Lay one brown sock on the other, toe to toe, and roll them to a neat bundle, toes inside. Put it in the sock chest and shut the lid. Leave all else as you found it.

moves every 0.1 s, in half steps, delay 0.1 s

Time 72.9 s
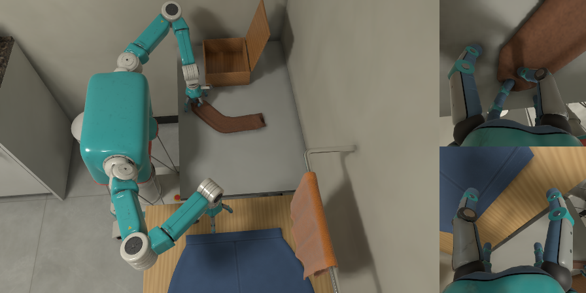C560 R490819358500600500492500600126t500427623i572500623m500572623r428500623e436770310 L467852515506600494571492430003t500513622i568500623m500496620r432500623e442771581

Lt500480491
hold
Lm500507497
Lm500512495
Lm500511496
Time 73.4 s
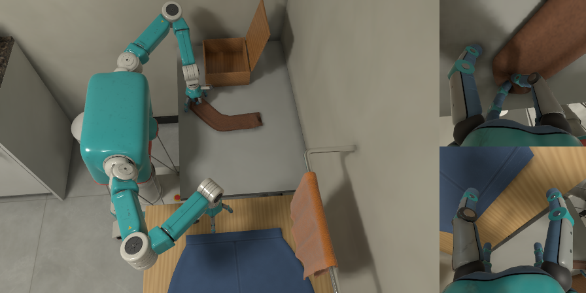C560 R490819358500600500492500600126t500427623i572500623m500572623r428500623e436770310 L467852515505600495571493430000t500505621i568500623m500491623r432500623e442771581

hold
Lm500512495
hold
L496502502m500513494
L498494500502500504500m500514493
L501482496509500507500m500515492
L507468491516500514500m500513493
L510462487523500521500m500509495
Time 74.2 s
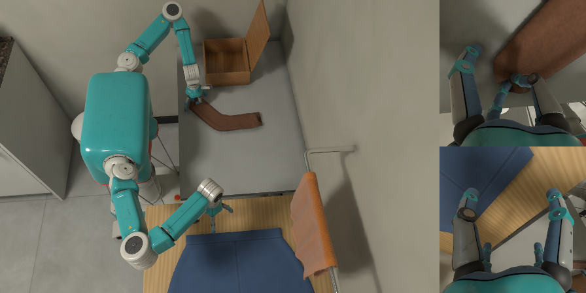C560 R490819358500600500492500600126t500427623i572500623m500572623r428500623e436770310 L467849515501600499571499429000t500504621i568500623m500491623r432500623e446769577

L512468482528500529500m500508496
L516476480533500534500m500508496
L518484480535500536500
L519490477534500532500
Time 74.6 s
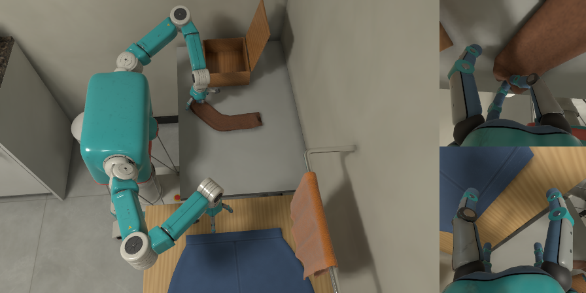C560 R490819358500600500492500600126t500427623i572500623m500572623r428500623e436770310 L470844512479596520568529433000t500500618i568500623m500488625r432500623e459767562

L523498473530500528500t500493495m500510495
L526504470523500521500
L528512468514500512500
L525514473507500505500
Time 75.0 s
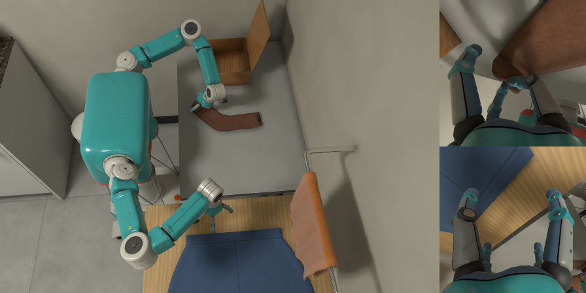C560 R490819358500600500492500600126t500427623i572500623m500572623r428500623e436770310 L475844506461584538560554441000t500499617i568500623m500487625r432500623e469772545

L518512480
L511506489
L503502496
hold
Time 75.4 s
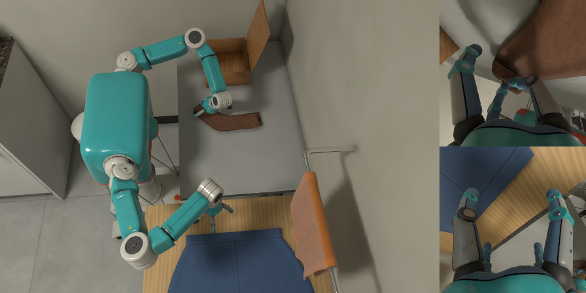C560 R490819358500600500492500600126t500427623i572500623m500572623r428500623e436770310 L479846503460582540559557442000t500498617i568500623m500487625r432500623e471774541

hold
hold
Lt500511506m500496499
Lt500517504
Lt500517504
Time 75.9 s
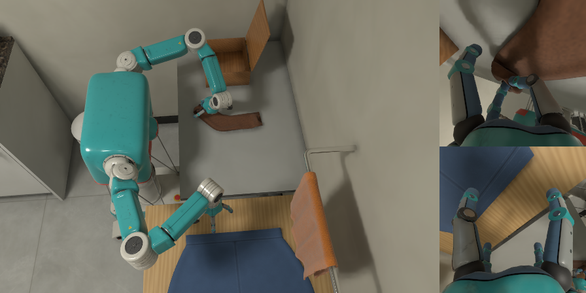C560 R490819358500600500492500600126t500427623i572500623m500572623r428500623e436770310 L479846503460583540559556442008t500507621i568500623m500485624r432500623e471774541

Lt500517502m500498499
Lt500512502
hold
hold
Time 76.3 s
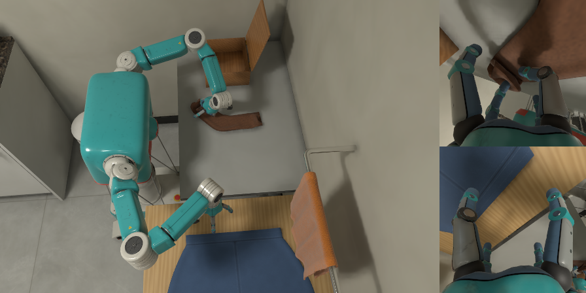C560 R490819358500600500492500600126t500427623i572500623m500572623r428500623e436770310 L479846503460583540559556442027t500524623i568500623m500484623r432500623e471774541

hold
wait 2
L498496500493500495500
L496492502486500486500
L497488504475500475500
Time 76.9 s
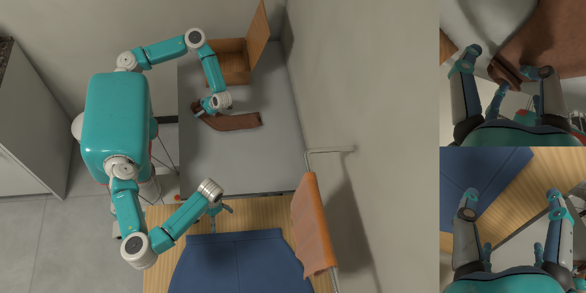C560 R490819358500600500492500600126t500427623i572500623m500572623r428500623e436770310 L479846503462585537560553440028t500525623i568500623m500484623r432500623e470773544

L498488500465500466500e463468573
L501490496458500459500
L509490489456500457500
L514486484459500461500
